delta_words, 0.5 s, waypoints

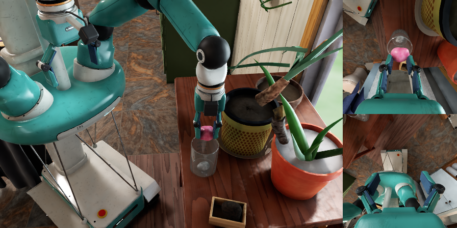R -210 337 509, 0 100 0, -66 0 -75, 96. L 87 546 532, 0 100 -7, 100 0 -2, 33. Camera 711, -1 67 74, 100 2 0

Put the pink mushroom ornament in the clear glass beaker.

R right 0 L down 26 away 1 close 11
